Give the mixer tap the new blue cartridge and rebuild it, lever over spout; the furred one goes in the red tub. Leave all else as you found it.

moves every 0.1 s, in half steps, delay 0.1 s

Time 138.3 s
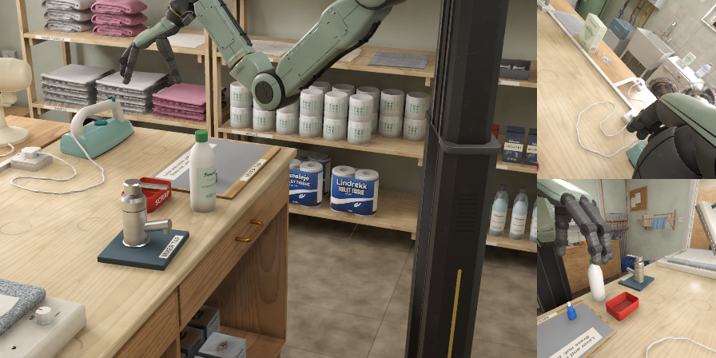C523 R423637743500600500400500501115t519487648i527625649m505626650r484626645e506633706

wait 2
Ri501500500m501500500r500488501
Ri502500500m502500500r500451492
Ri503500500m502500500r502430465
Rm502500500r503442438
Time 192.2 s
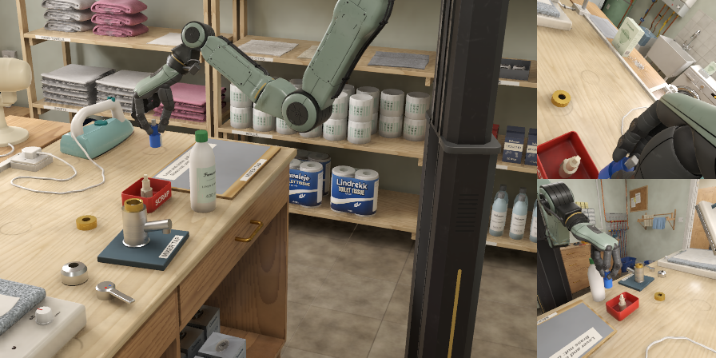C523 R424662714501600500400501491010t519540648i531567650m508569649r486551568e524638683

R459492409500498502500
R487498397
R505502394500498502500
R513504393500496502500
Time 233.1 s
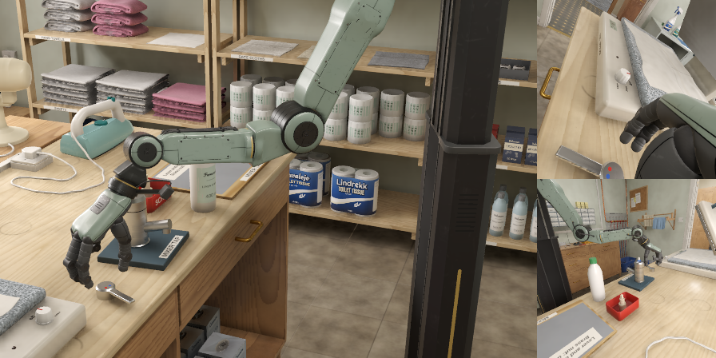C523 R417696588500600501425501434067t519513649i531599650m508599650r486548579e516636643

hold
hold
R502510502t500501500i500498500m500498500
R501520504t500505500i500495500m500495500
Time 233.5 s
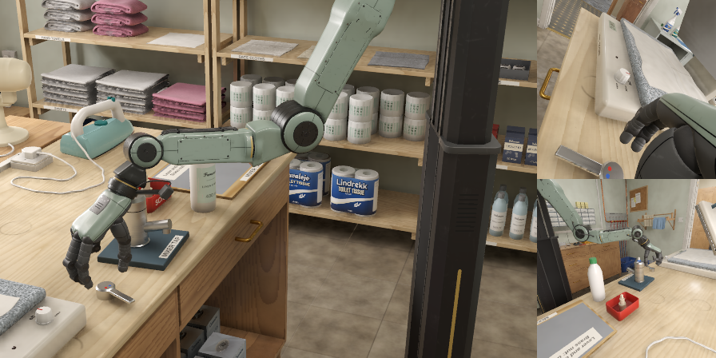C523 R417696588500600500425500434067t519513649i531599650m508599650r486548579e516636643

R501528504i500495500
R500530502t500504500i500495500m500495500
R500528500500498502500t500504500i500495500m500495500
R500524500t500504500i500495500m500495500
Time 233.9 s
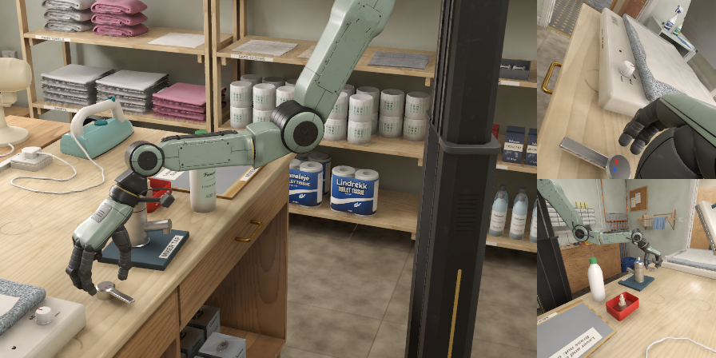C523 R417702589500600500425500434057t520518649i531593650m508594650r486548579e516636644

R500518500t500504500i500495500m500495500
R500510500t500504500i500495500m500495500
Rt500505500i500496500m500495500
Rt500505500i500496500m500495500
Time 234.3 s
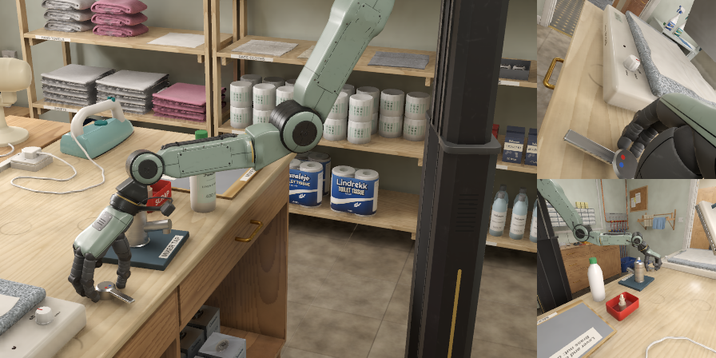C523 R417706589500600500426500433046t520522649i531587650m508587650r486548579e516636644

R500502500t500505499i500496500m500495500
Rt500506499i500496500m500495500
Rt500505500i500495500m500495500
Rt500499500i500495500m501500500
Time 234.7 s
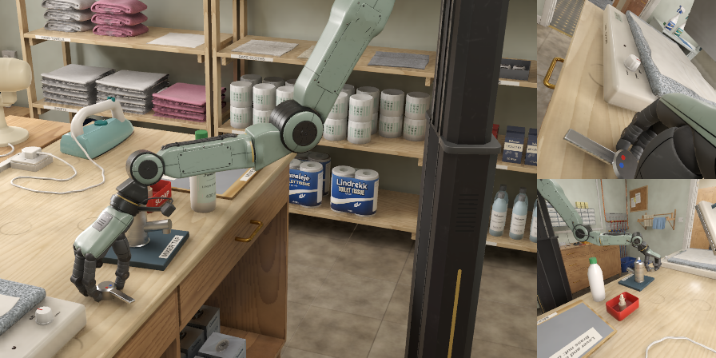C523 R417706589500600500426500433036t520527648i531582650m508581650r486548579e516636644

Rt500508498i499497499m500497498
R500500500t502527492i498489496m499488495r500501497
R500488500t504543484i497482493m499481492r500500496
R500468500500498500500t505545482i498479492m499479491
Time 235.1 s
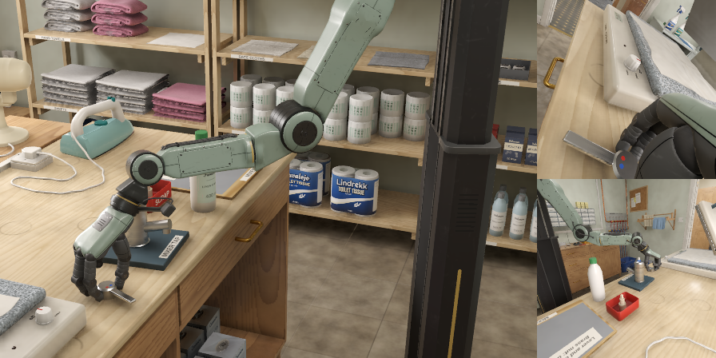C523 R417706589500600500426500433032t519529648i530580650m508579649r486548579e516636644

R501442504500492500500i498477492m499478491r500500497
R503422510500486500500r500500497
R504414529500484500500t506544482i496478493r500500497
R505416547500482498500r500501497
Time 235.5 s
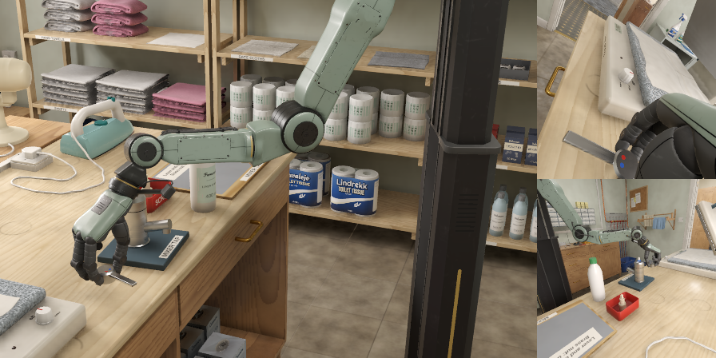C523 R417694590499600500430500429030t519530648i532579649m508579649r486549574e516636645

R509420564500482498500r500501497
R510426572500482498500
R511432576500482498500i497477492r500501497
R511436580500482498500
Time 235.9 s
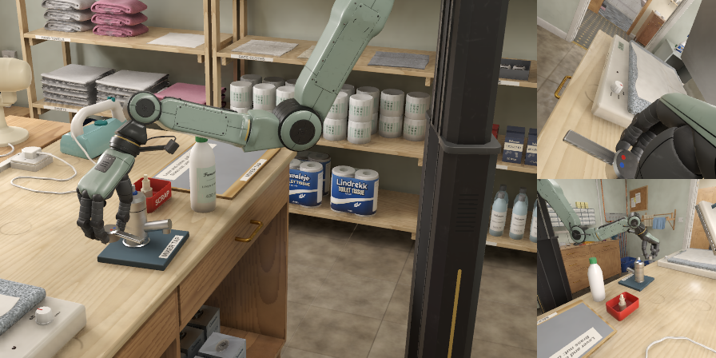C523 R419677603499600500440499420030t519530648i530580650m507579649r486549570e516637650

R512444587500482498500
R513456591500480498500r500502499
R515472595500482498500
R512486597500482498500
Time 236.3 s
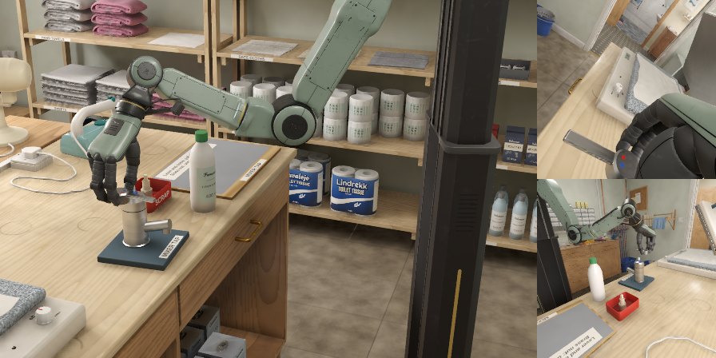C523 R422664621499600500452499413030t519530648i530580650m507579649r486551568e514636657

R512496583500484498500
R509500562502490498500
R503500533502494498500
R501498510
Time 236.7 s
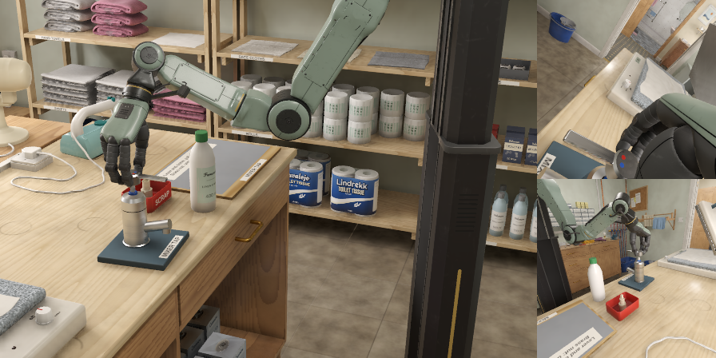C523 R425663639499600500461499408030t519530648i530580650m507579649r486552567e513636664

hold
hold
R500508498498500498500
R498516498
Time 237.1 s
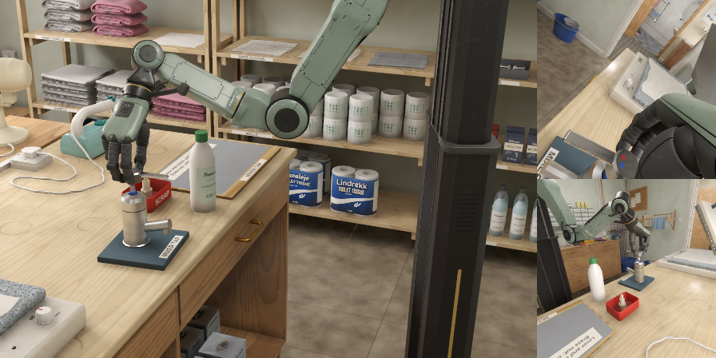C523 R425663640500600500463500407030t519530648i530580650m507579649r486552567e512635665

R498518500498500500500
R500520500
R502520500
R500518500
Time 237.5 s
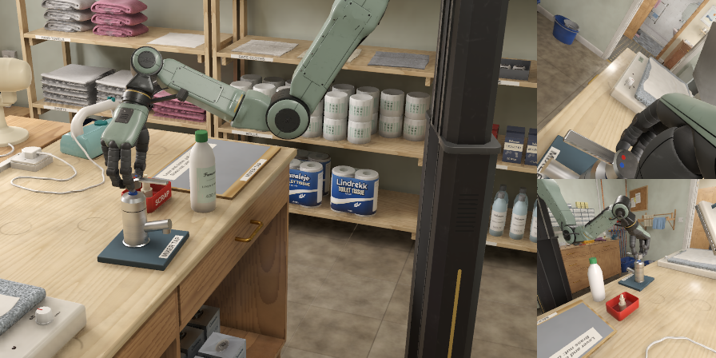C523 R425667640500600499463499407030t519530648i530580650m507579649r486552567e513636665

R500518500
R500518500
R502524500
R500532500
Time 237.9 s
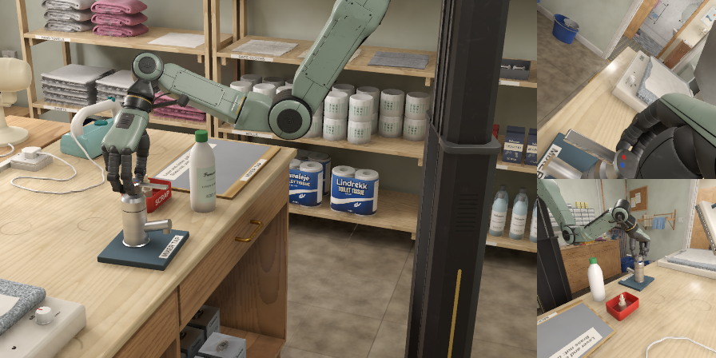C523 R425669640500600498463498407030t519530648i530580650m507579649r486552567e513636665

R500538500
R502544500
hold
hold
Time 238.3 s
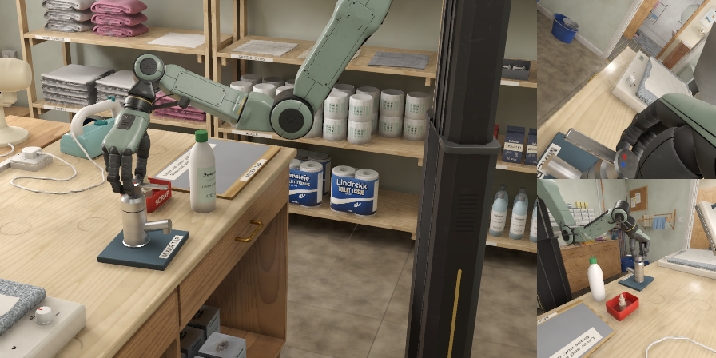C523 R425670640498600498463498407030t519530648i530579649m507579649r486552567e513636665

hold
R500532500
R502520500
R502508500
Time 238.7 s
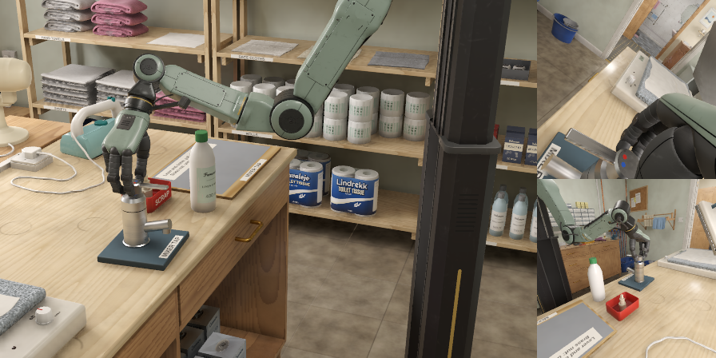C523 R424670640499600498463498407030t520530648i530579649m507578648r486552567e513636665

R502500500
R502496500
R502494500
R502492500
hold
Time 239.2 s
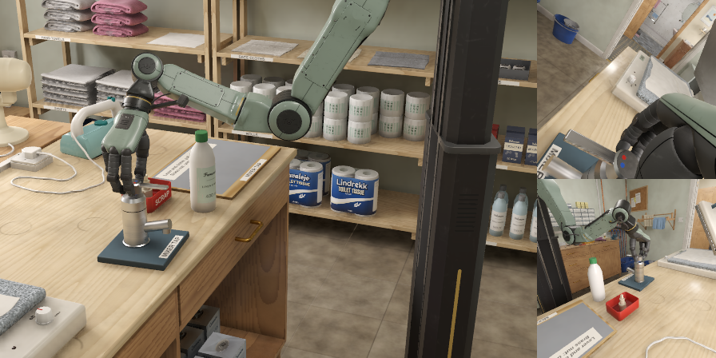C523 R424670640500600498463499407030t519530648i530579650m507579649r486552567e513636665

hold
R500496500t502524493i499489497m500489496
R500500500t499500500i500499500m500499500
Rt500499500i500501500m500501500
hold
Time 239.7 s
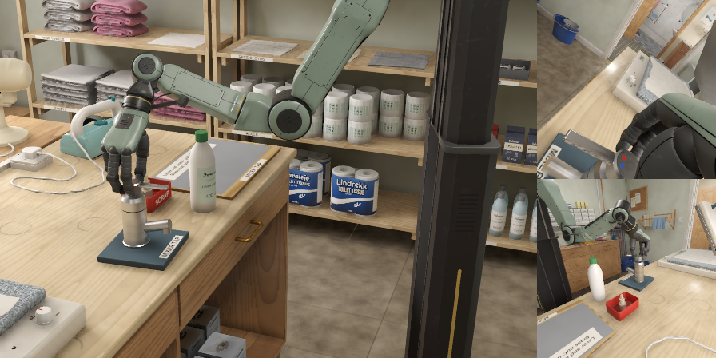C523 R424669640500600498463498407033t519528648i530580650m507579649r486552567e513636665

R500498500t500501500i500501500m500501500
R500494500t500500499m500501500
R502482500t500496499i500505500m500505500r500500501
R502468500500502500500t500493500i500510500m500509500r500498505
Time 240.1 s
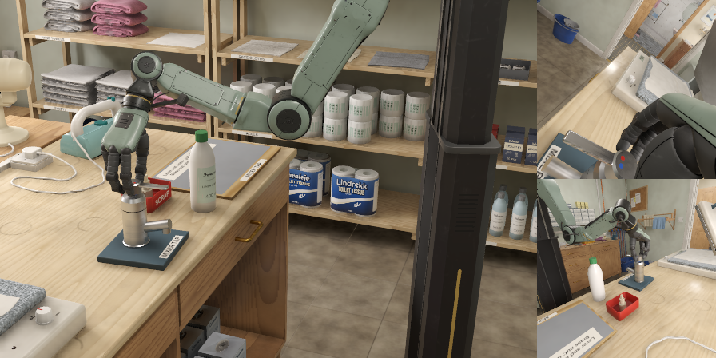C523 R424668640500600499463499407036t519527648i530582650m507581649r486552567e513636665

R500448500500506500500t500492501i500512500m501511501r500499506
R504432501500512500500t500492501i500511500m501511501r500499506
R526426504502516498500t500492500i500510500m501511500r500499506
R549432507502520498500t500490500i500510500m500511500r500498505
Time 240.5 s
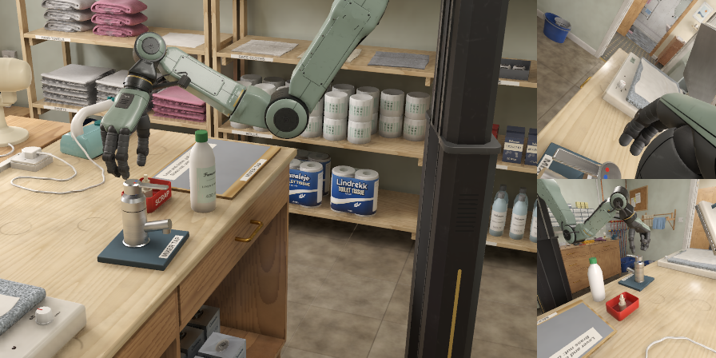C523 R426656640500600499456499410059t519517649i530596650m508595650r486550574e512635665

R571452510500520500500i500506500m500507500r500498504
R583472514500520500500i500502500m500503500
R575486513502516498500
R557492510502512498500
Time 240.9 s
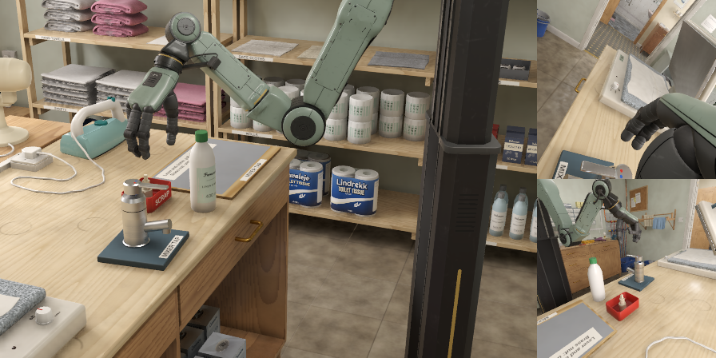C523 R441646643499600500443499418075t519509649i531603650m508603650r486548579e521640665

R531498507501508496500
hold
hold
hold
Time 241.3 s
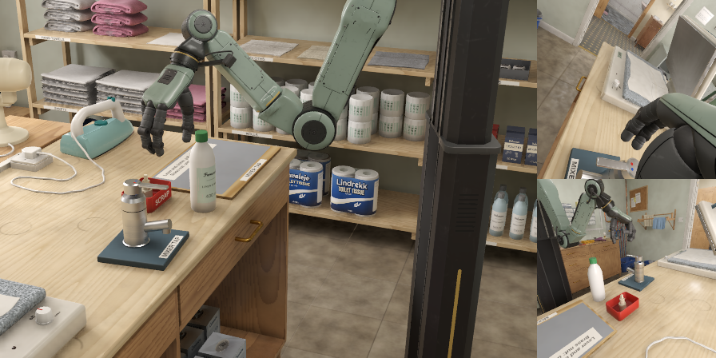C523 R447645644500600500439500421076t519509649i531603650m508603650r486548579e528642664

hold
hold
hold
hold
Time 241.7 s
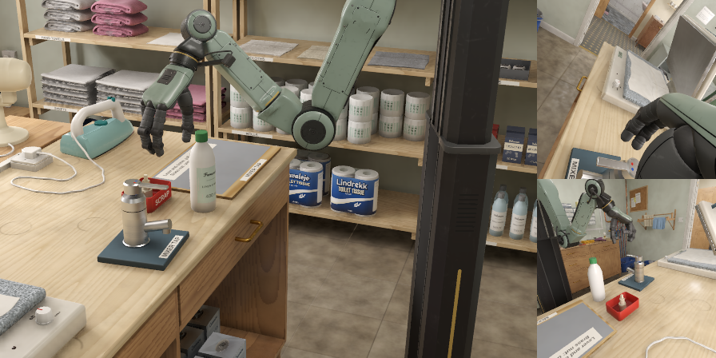C523 R447645644500600500439500420076t519509649i531603650m508603650r486548579e527642664

hold
hold
hold
hold
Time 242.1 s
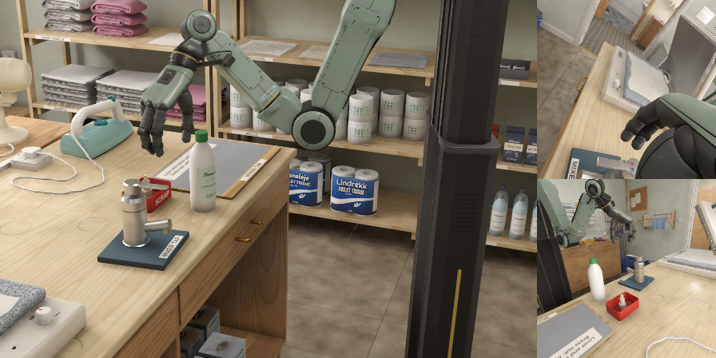C523 R447645644500600500439500420076t519509649i531603650m508603650r486548579e527642664

hold
hold
hold
hold
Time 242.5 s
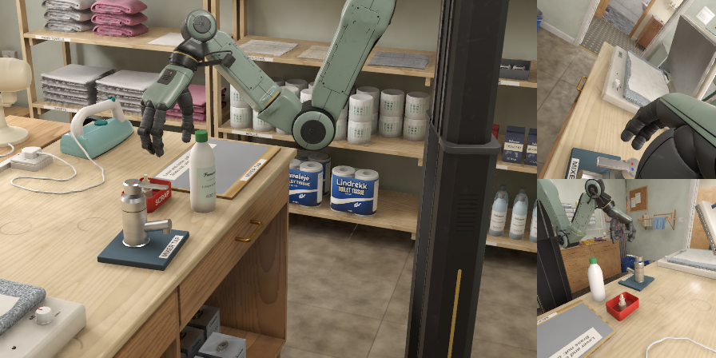C523 R447645644500600500439500420076t519509649i531603650m508603650r486548579e527642664

done
